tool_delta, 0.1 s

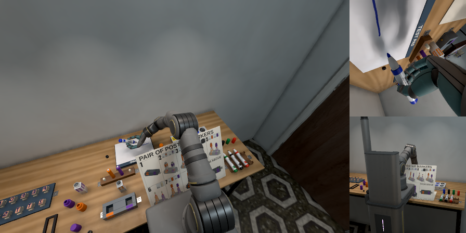R -268 654 466, -98 13 12, -4 52 -85, 15, tips 13 26 104, 20 53 105, 5 54 104. Base. Camera 763, 0 69 72, 100 0 0

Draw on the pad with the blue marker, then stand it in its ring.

R498477453498494478485t500510497i500496498m501496499 B500500500
